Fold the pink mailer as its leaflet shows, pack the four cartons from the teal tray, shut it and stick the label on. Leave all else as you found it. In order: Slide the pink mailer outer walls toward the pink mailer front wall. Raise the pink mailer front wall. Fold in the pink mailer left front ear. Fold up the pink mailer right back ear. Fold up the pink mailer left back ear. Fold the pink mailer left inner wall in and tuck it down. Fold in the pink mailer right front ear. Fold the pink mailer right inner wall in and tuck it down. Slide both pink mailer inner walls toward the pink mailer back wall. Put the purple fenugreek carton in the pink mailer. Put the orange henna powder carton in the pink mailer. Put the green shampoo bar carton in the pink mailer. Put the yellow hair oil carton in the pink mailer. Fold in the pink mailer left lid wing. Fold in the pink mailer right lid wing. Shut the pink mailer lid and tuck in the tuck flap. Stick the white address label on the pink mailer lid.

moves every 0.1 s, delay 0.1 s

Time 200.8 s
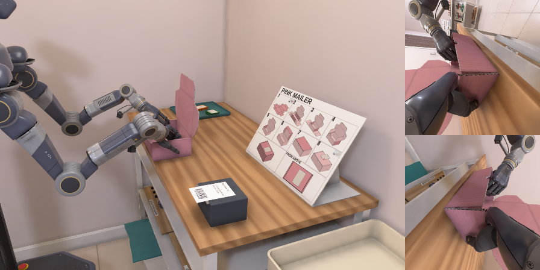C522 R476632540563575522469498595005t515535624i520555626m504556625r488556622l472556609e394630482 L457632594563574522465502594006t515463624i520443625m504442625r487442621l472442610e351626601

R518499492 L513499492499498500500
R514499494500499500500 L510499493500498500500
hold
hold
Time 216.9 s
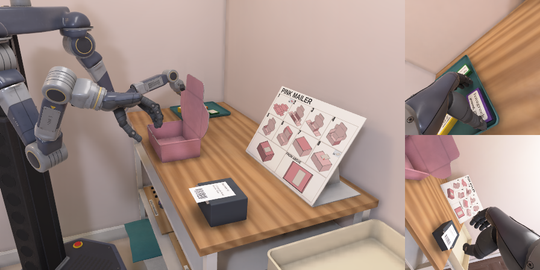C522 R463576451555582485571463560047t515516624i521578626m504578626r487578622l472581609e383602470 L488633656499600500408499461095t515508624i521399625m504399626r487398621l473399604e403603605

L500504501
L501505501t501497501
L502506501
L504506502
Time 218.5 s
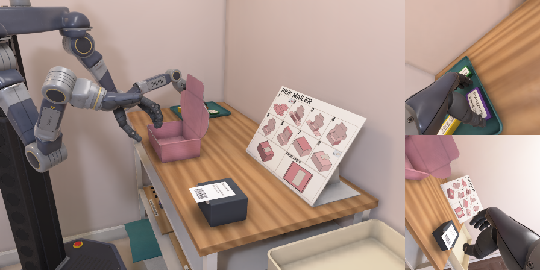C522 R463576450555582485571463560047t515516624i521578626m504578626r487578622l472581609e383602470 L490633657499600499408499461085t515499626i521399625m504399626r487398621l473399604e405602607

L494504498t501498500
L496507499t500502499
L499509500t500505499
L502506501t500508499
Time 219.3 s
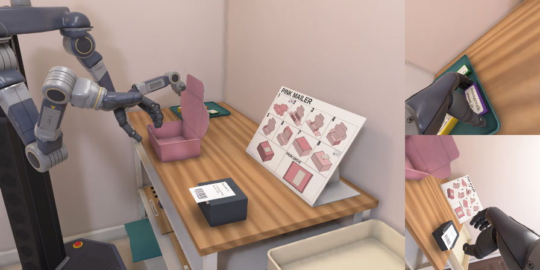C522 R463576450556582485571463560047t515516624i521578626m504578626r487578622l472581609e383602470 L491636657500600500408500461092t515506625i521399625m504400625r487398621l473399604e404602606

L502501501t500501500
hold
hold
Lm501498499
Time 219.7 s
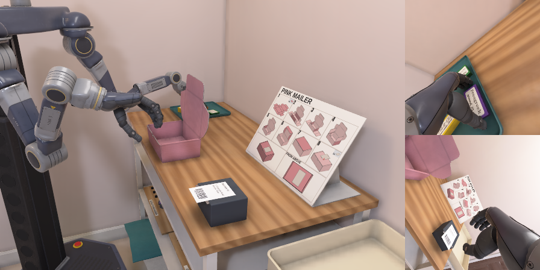C522 R463576451555582485571463560047t515516624i521578626m504578626r487578622l472581609e383602470 L492636658500600500408500461093t515508624i521399625m504400625r487398621l473399604e405601607

Lt500495500i500505500m500503500r500505500l500503502
L498500498500499500500i500506500m500505500r500506500l500504502
L497499497500498500500t500495500i500505500m500506500r500506500
L497499497t500496500i500505500m500506500r500506500l500502501
Lt500495500i500506500m500506500r500506500l500503502
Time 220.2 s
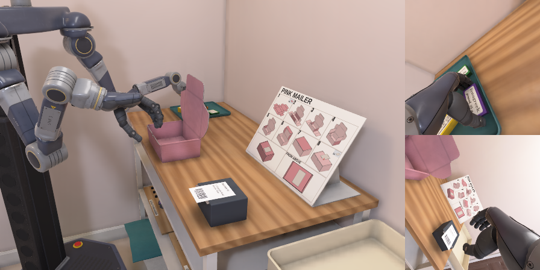C522 R463576451555582485571463560047t515516624i521578626m504578626r487578622l472581609e383602470 L491636657500600500409500459083t515502624i521405625m504404625r487404621l473403606e404602606

Lt500495500m500506500r500506500l500504502
L499498500t500501500i500501500m500505500r500506500
L499493500i500499500m500505500r500500501l500505502
L498486500t500494501i500503501m500501501r500501500l500506502
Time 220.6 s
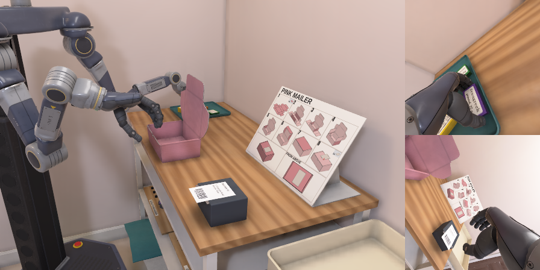C522 R463576451555582485571463560047t515516624i521578626m504578626r487578622l472581609e383602470 L491635657500600500409500459079t515503624i521408625m504410625r487410621l473408608e404602606

L497475499t500484501i500508500m500502500r500502500l500505501
L495465497t500476500i500512500m500504500r500502500e504496508
L489458492t500475500i500513500m500507500r500504500
L482457488
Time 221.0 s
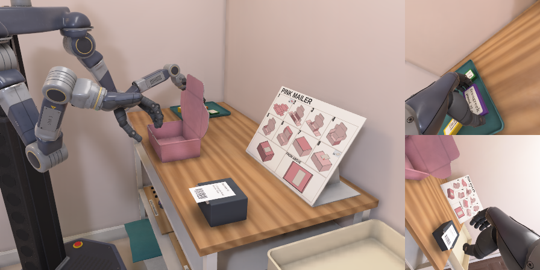C522 R463576451555582485571463560047t515516624i521578626m504578626r487578622l472581609e383602470 L489621656500600500409500459074t515499625i521410625m504409625r487409622l473413609e405601608

L473463481m500507499
L465473476499501501500
L460483473
L459490471500501501500
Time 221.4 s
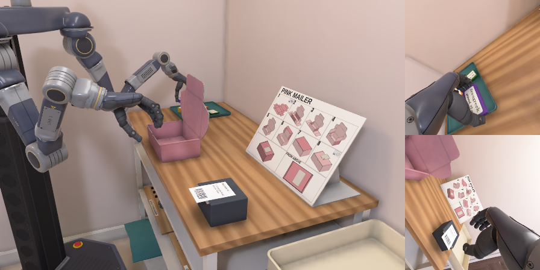C522 R463576451555582485571463560047t515516624i521578626m504578626r487578622l472581609e383602470 L475609646500600500409500459074t516499625i521410625m504410625r487410621l473413609e400604604

L460494467500501500500
L462495464
L465496461499501501500
L469498458499502501500
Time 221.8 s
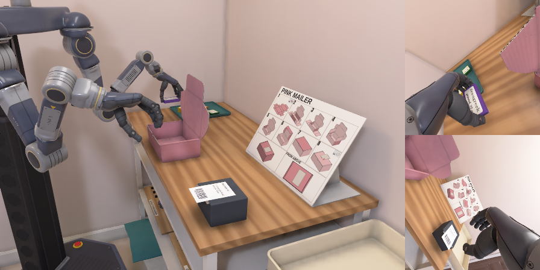C522 R463576451555582485571463560047t515516624i521578626m504578626r487578622l472581609e383602470 L459606631501600500408501460074t516499625i521410625m504410625r487410621l473413609e388609593

L475499455
L480499453
L486499451500501501500
L493500450
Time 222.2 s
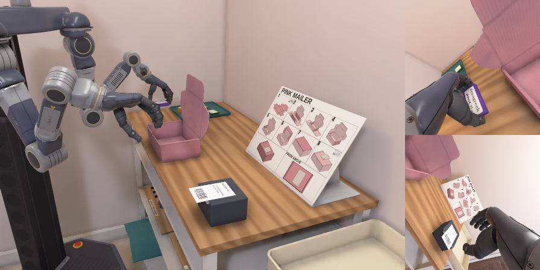C522 R463576450555582485571463560047t515516624i521578626m504578626r487578622l472581609e383602470 L450606610500600500408500462074t516499625i521410625m504410625r487410621l473413609e376611584

L501499450
L507498451499501500500
L513498452
L516499453
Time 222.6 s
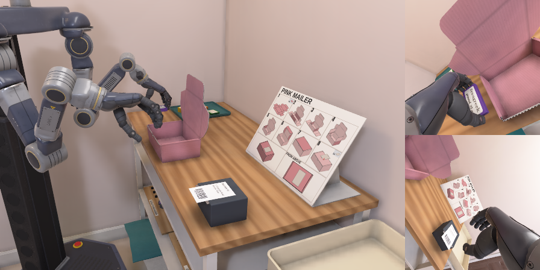C522 R463576450555582485571463560047t515516624i521578626m504578626r487578622l472581609e383602470 L453605588500600500407500463074t516499625i521410625m504410625r487410621l473413609e376611585

L519498454500501500500
L522498455500502500500
L523499456e540493505
L523502456
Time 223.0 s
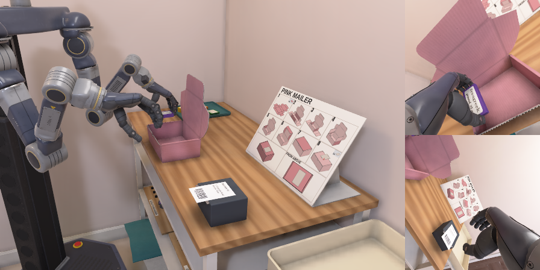C522 R463576450555582485571463560047t515516624i521578626m504578626r487578622l472581609e383602470 L463605568500600501407500464074t516499625i521410625m504410625r487410621l473413609e392609588

L523508459
L521514463
L515518476
L508519488t499477499m501507500r501504500
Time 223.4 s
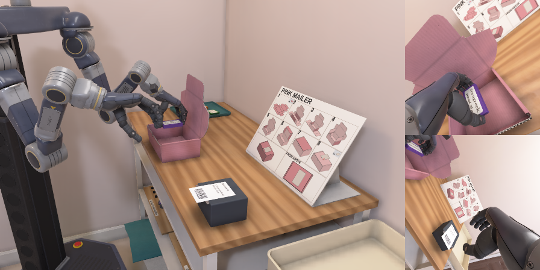C522 R463576450555582485571463560047t515516624i521578626m504578626r487578622l472581609e383602470 L472611552499600501407500464074t516499625i521410625m504410625r487410621l473413609e402606586

L503514495
L501507498
hold
hold
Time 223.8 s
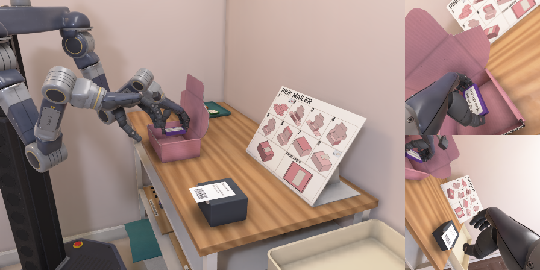C522 R463576450555582485571463560047t515516624i521578626m504578626r487578622l472581609e383602470 L473615550500600500407500464074t515499624i521410625m504410625r488410621l473413609e400607586

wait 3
L499499501
hold
hold
L501511501
L502523501
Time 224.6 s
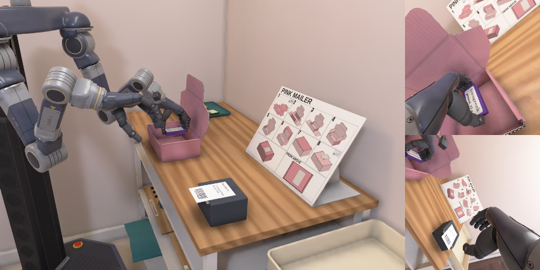C522 R463576450555582485571463560047t515516624i521578626m504578626r487578622l472581609e383602470 L473615551500600500407500464074t515499624i521410625m504410625r488410621l473413609e399607586

L501530501500501500500
L501533501t501477499
L500531501
L499525501
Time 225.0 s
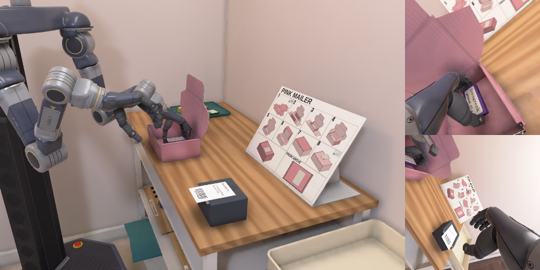C522 R463576450555582485571463560047t515516624i521578626m504578626r487578622l472581609e383602470 L474629551499600500406500465074t515499624i521410625m504410625r488410621l473413609e391609587

L499516501
L499509500
L499504500
hold
